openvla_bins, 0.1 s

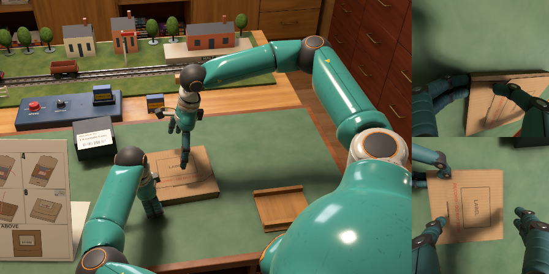R -76 25 1240, -20 73 66, -22 -69 69, 123, tips 0 -71 145, 12 69 147, -12 69 147. L -144 171 1199, 11 49 86, -30 -81 50, 36, tips 0 28 127, 12 -26 130, -12 -26 130. Base. Camera 920, 0 -76 -65

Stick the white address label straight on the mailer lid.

131 123 121 139 126 134 251 128 128 128 128 128 128 128 128 128 128 128 128 128 128 128 43 128 128 128 128 128 128 128 128 128 128 128 128
